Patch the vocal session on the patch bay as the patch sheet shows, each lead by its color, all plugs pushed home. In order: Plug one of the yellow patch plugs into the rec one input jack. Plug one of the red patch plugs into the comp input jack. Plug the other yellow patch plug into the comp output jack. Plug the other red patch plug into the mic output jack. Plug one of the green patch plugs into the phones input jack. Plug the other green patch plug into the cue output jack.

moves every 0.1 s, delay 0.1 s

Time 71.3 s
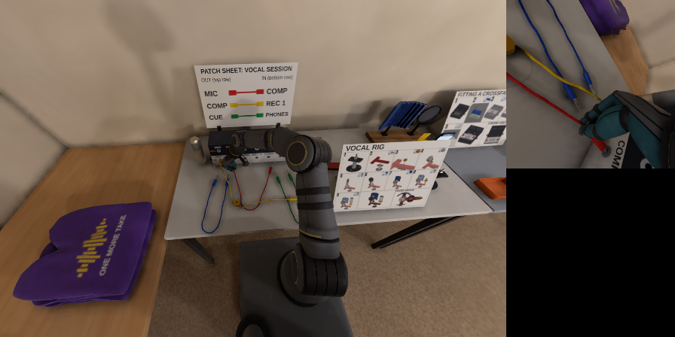C552 R474664377524595520404526493001t513532606i519544606m503547606e533577320 E495552

Rt502523490i497484493m501490496
hold
hold
Rt503523490i497486493m500491496
Rt503526487i497483491m500490495
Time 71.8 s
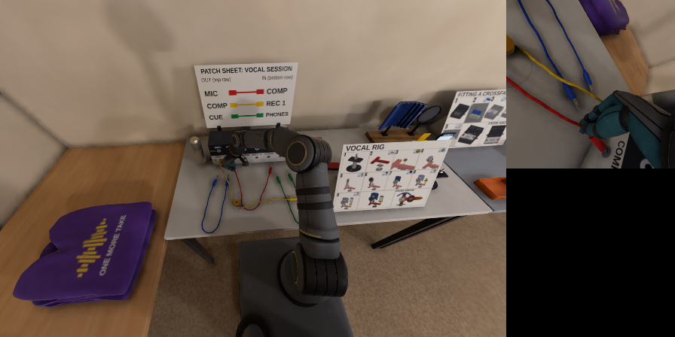C552 R474664377524595520404526493000t513534605i518540605m504545605e533576320 E495552

Rt504530484i496481489m501489494
R502501500500500500500t507532482i496478488m502488494
R501500501t507535479i496477486m501486493
Rt508537475i496476484m500485492
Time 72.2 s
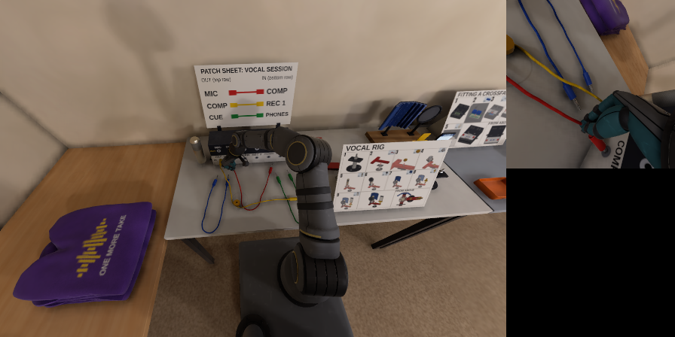C552 R474664378524595520404526493000t510537604i518538604m504545605e533576320 E495552

R501499502
R501500504
R501500507
R501500509
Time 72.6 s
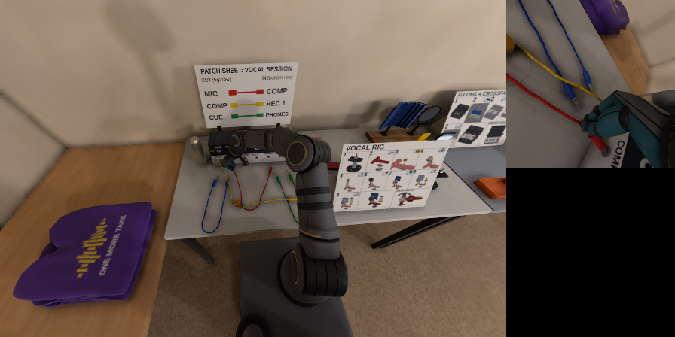C552 R474664378524595520404526493000t511537604i518539604m503545605e533577320 E495552

R501500512
R501500513
R501500513
hold
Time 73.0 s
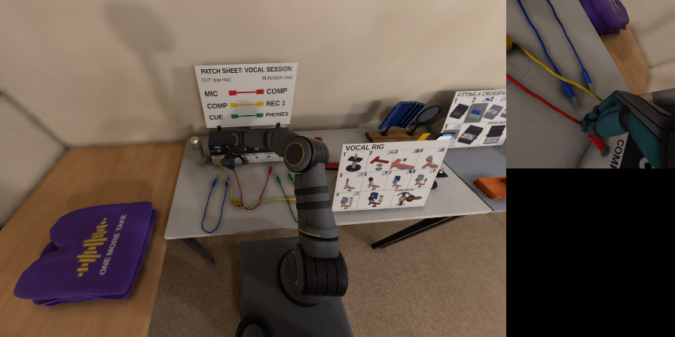C552 R474664380524595519404526492000t511537604i518539604m503545605e532579322 E495552

hold
hold
hold
R502500506
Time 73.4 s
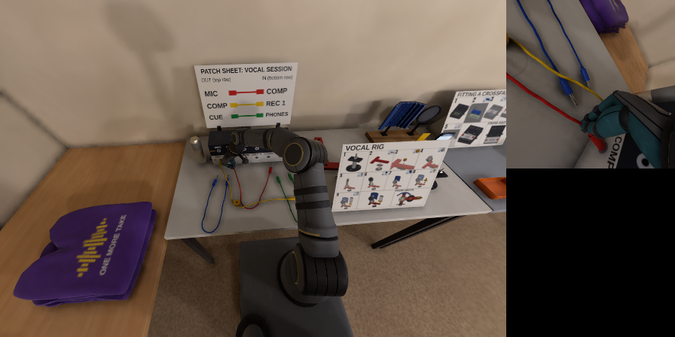C552 R474664381524595520404526492000t511537604i518539604m503545605e532579322 E495552

R502500508
R501500509
R501500510
hold
Rt507536476i496476484m501485492
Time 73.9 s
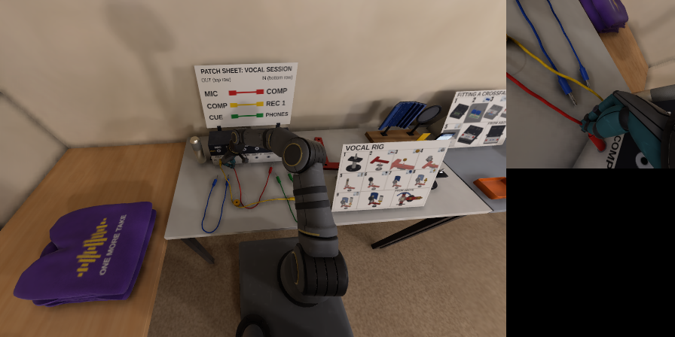C552 R474664382524595519404526492000t511537604i518539604m503545605e531580322 E495552

R502500507t505525485i497485491m501492495
R502500505t502501497i499504499m500505499
R502500503t501483501i501520502m500510500
R501499501t501480501i500521501m499512500
R500499499t500477502i499519500m500512501
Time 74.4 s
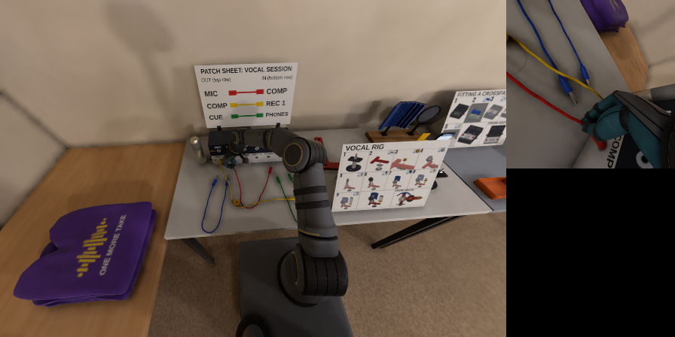C552 R474665382524595520404526493000t513536602i518544605m504549604e532580322 E495552

R502497497t499480501i499507500m500507501
R503492496t500480501i499501500m500503501
R504486495t500481501
R504480493501501504500t500499501
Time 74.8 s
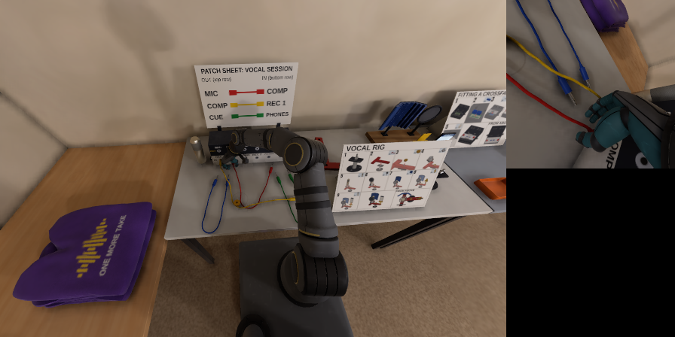C552 R474664381524595520404526493032t513516604i518561605m504560605e532579321 E495552

R509475491502503508500t500507501
R522474488505507517500
R535477484507511524500t500506500
R549482480508515527500
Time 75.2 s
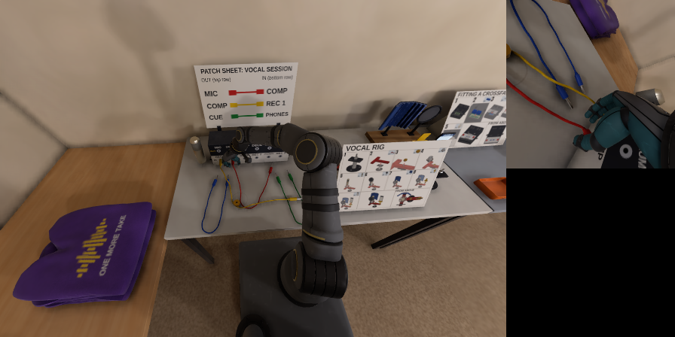C552 R477656378516596522401517497031t513516605i517560605m503560606e539572316 E495552

R557485477508519526500
R562486475506521520500
R563486475503523514500
R563488475499524508500
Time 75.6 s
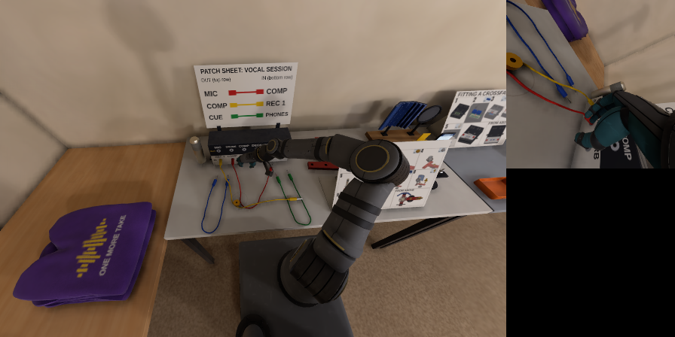C552 R494650370492595531403486519029t513519605i517560605m503560606e568568302 E495552

R563491475496525504500
R563494475493525500500
R562496476490525496500
R558497479487524494500
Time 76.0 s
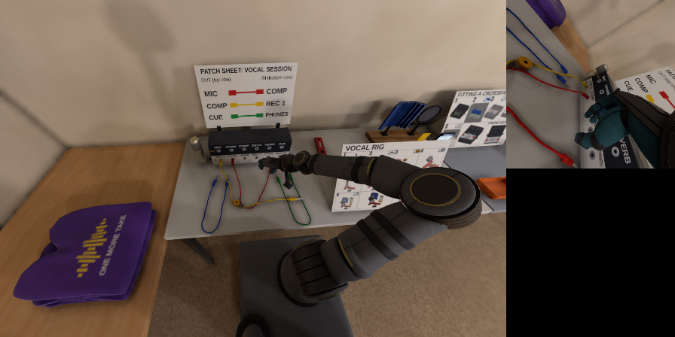C552 R517646361495595531414480547029t513519605i517560605m503560606e578564281 E495552

R552498482485522493500
R539499487487516494500
R526500491491511496500
R514500496495506498500
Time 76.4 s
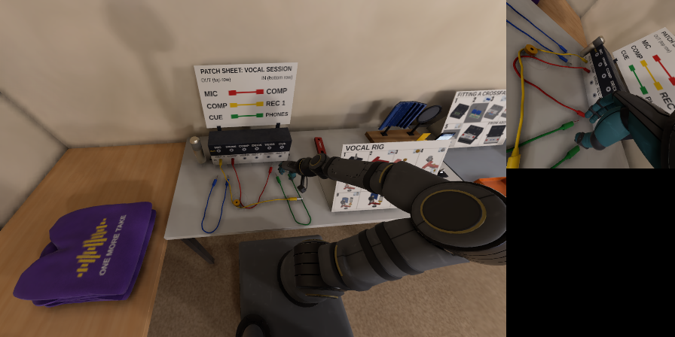C552 R536646353509598515429496570029t513519605i517560605m503560606e567554269 E495552

hold
hold
hold
hold
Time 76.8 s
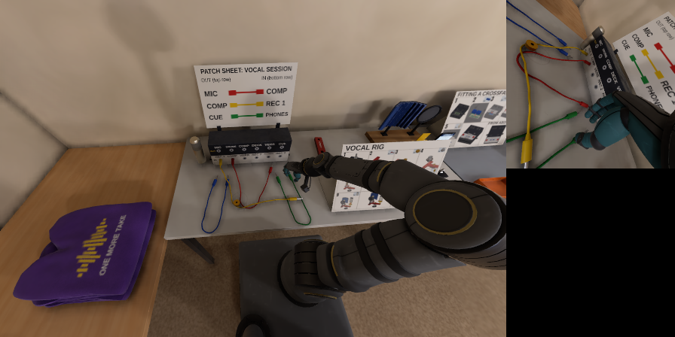C552 R540646352511599510433500574029t513519605i517560605m503560606e564552268 E495552

hold
hold
R500500501
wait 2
R500500501
R501500501 B500501500
R503500502 B499503500
R506500502 B499505500
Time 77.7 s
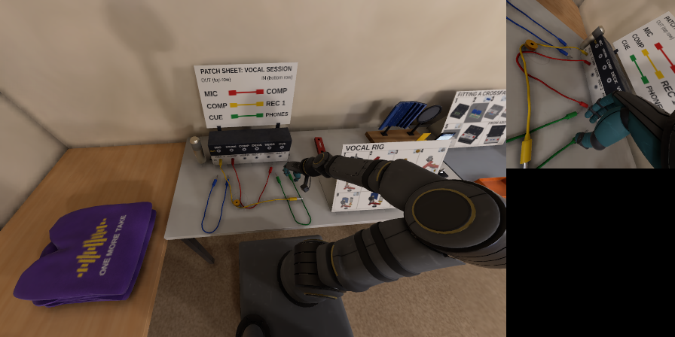C552 R540646352511599510433500574029t513519605i517560605m503560606e564552268 E495552

R508500503 B499507500
R510500504 B498509500
R512500504 B498511500
R514499504 B497513500
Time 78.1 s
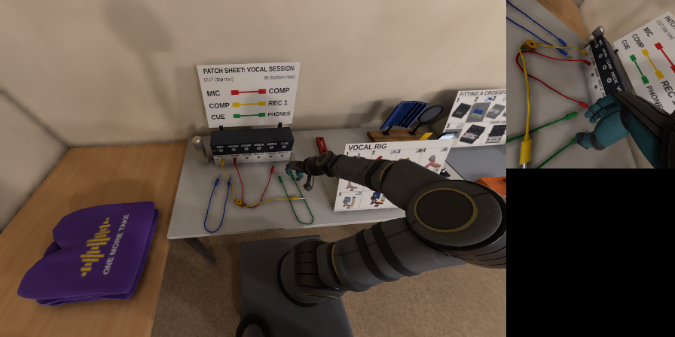C552 R543646353511599510433500574029t513519605i517560605m503560606e566553269 E495552

R515499505 B497514500
R516500505 B497515500
R517500505 B497516500
R518500506 B497516500
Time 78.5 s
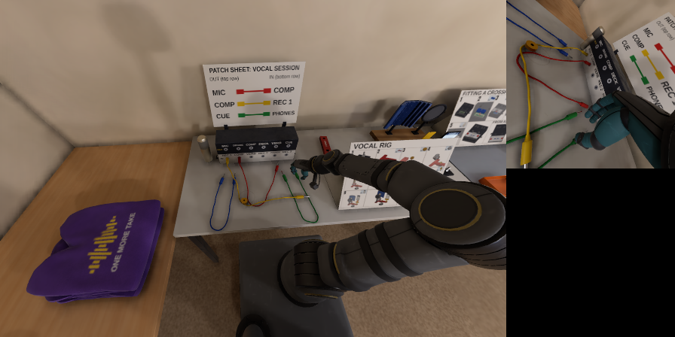C552 R548646355511599511433500574029t513519605i517560605m503560606e568554269 E495552

R518500506 B497516500
R519500506 B497516500
R518500506 B497516500
R516500505 B497515500
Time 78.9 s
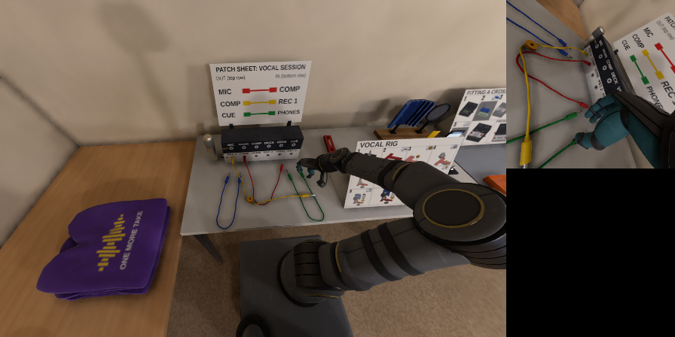C552 R555646357511599510433500574029t513519605i517560605m503560606e571556269 E495552

R516500505 B497513500
R514500504 B498512500
R513499504 B498510500
R510500504 B498509500
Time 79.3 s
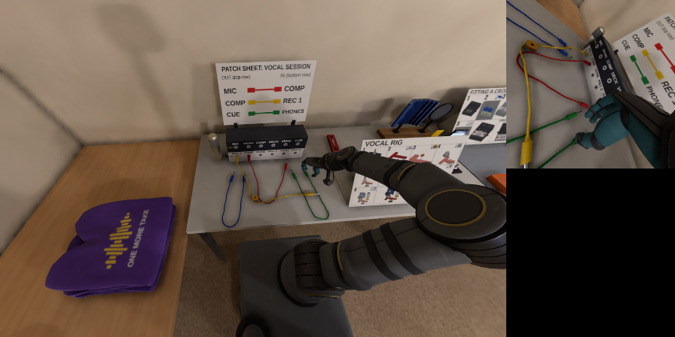C552 R560646358511599510433500574029t513519605i517560605m503560606e573557270 E495552

R508500503 B499507500
R506500502 B499505500
hold
hold
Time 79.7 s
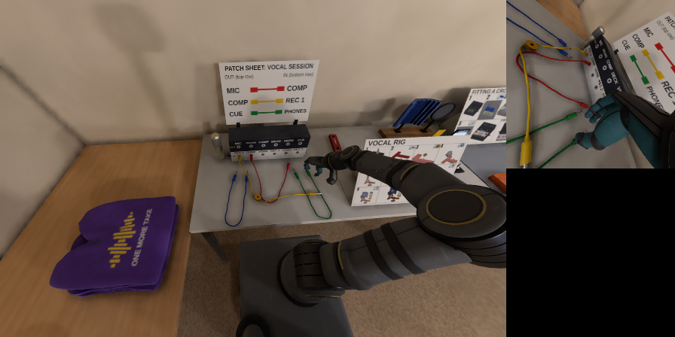C552 R563646359511599510433500574029t513519605i517560605m503560606e575558270 E495552

hold
hold
hold
R501501497502505500500
R502502494503510501500
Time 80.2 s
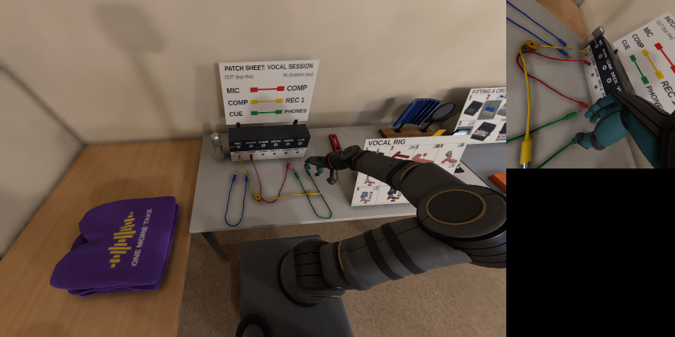C552 R563646359511599510433500574029t513519605i517560605m503560606e574558270 E495552

R504506487503521502500
R506511483502530503500
R507520479499537503500
R507527478496538502500
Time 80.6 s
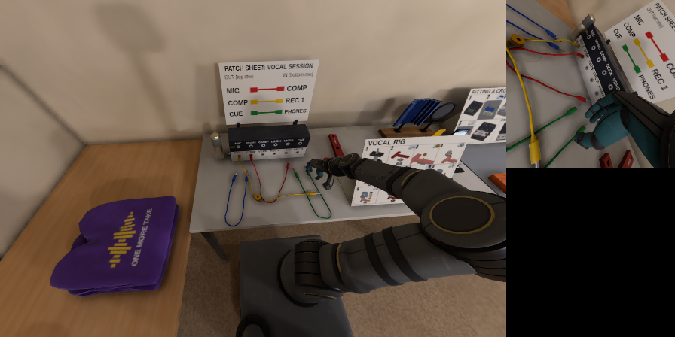C552 R564648355512599511451496587029t513519605i517560605m503560606e571556266 E495552

R507533482495533500500
R505534487497525499500
R503529493498514498500
R502521496499506499500
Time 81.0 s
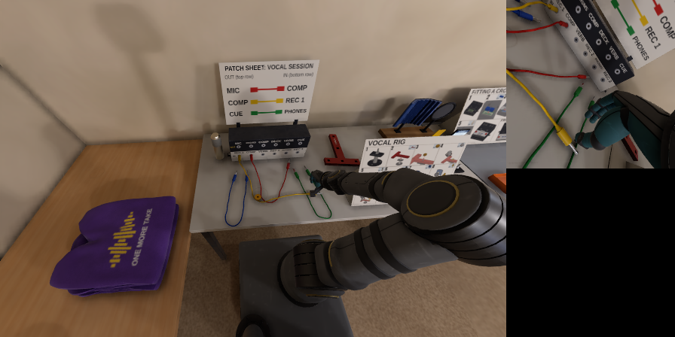C552 R567658348513599502490499600029t513519605i517560605m503560606e564552271 E495552

R501512499
hold
hold
hold
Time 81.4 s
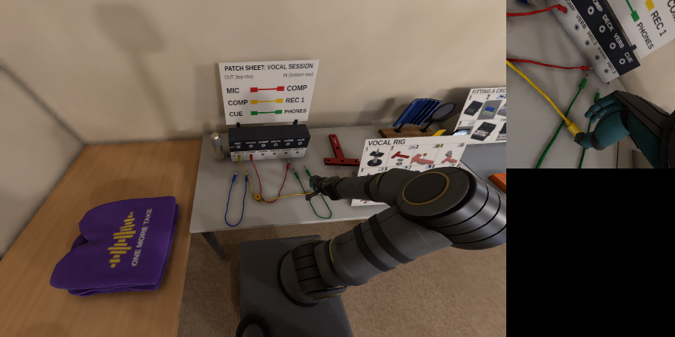C552 R567664347514599501495500600029t513519605i517560605m503560606e566554275 E495552

R500504501
R500509501
R500515500500501500500
R500517500
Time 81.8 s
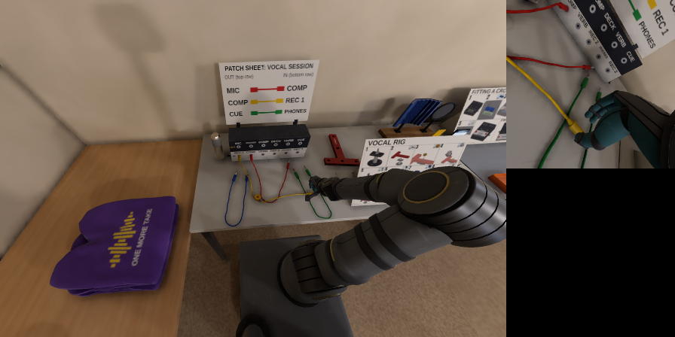C552 R567666347514599501495500600029t513519605i517560605m503560606e568555276 E495552

R500516500
R501513501
hold
R500503500
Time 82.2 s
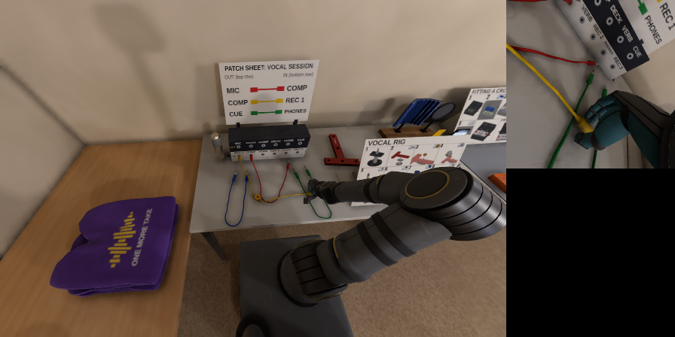C552 R567672347514599501496500600028t513519605i517559605m503560606e573559279 E495552

R500502500i501500500
hold
R500502500
Rt500506500i500495501m500493500
Rt500511500i500490501m500489500
Rt500506499i500497500m500497499
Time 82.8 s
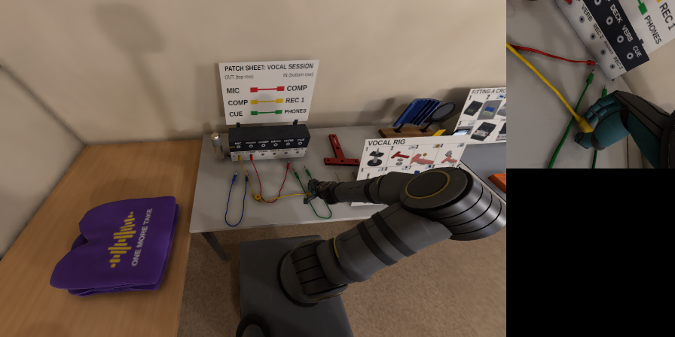C552 R567672347514599501496499600027t513520605i518559605m503559606e573559279 E495552

Rt501513496i500490497m500495498
Rt501517494i499485495m500494497
hold
R500499499i500490497m500493498
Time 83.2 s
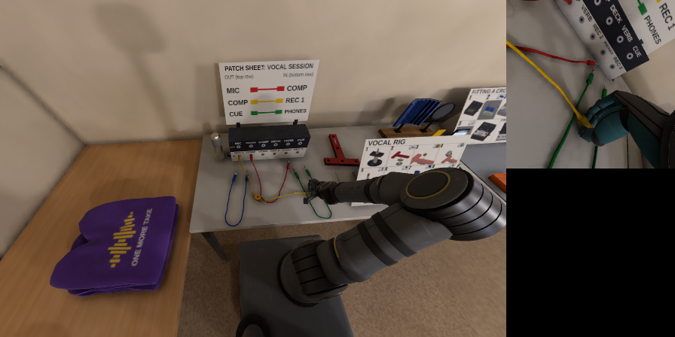C552 R567672347514599501496499600010t513530603i518553605m503552605e574559279 E495552

R500494499
R500486500
R500476501t500509497i500494498m501496498
R500473501
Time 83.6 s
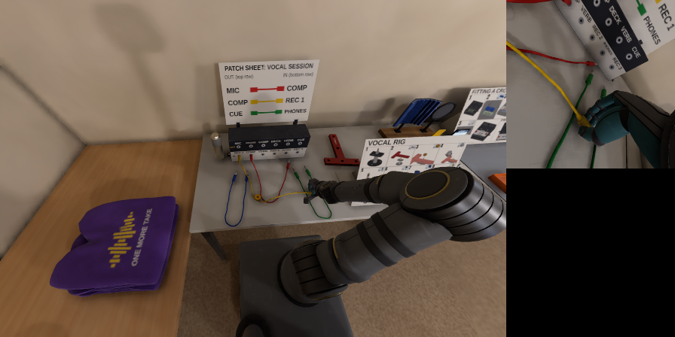C552 R567670347514599501496500600010t513530604i518552605m503551605e571558278 E495552

R500477500
R500485500
hold
hold
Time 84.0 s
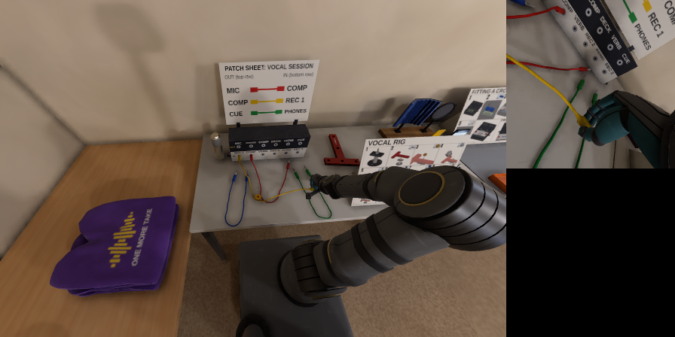C552 R567662347514599501496500600010t513529604i518552605m504552605e563552274 E495552

hold
R497496503500496499500
R493492505499492498500
R486485510498484496500
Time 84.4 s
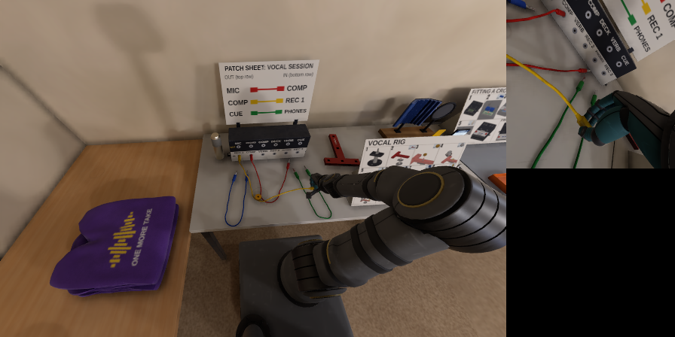C552 R567660347514599501494500600010t513529604i518552605m504552605e562552273 E495552

R480479515497477495500
R474473520497470494500
R470468522496465493500
R468465523497463494500t501511496m500495498e492497501
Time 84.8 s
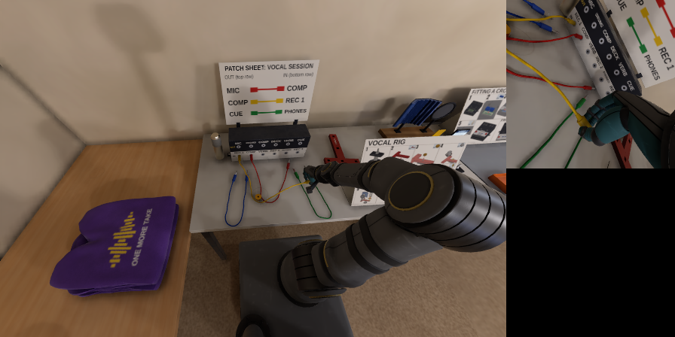C552 R559652353521598503465505594010t513529604i518552605m504552605e558550273 E495552

R468462522498464495500t502513496i499493498m500494498e495499501
R468458520499466497500t502515495i499492498e501500500
R469454518500467498500
R469451516501469500500i499491497
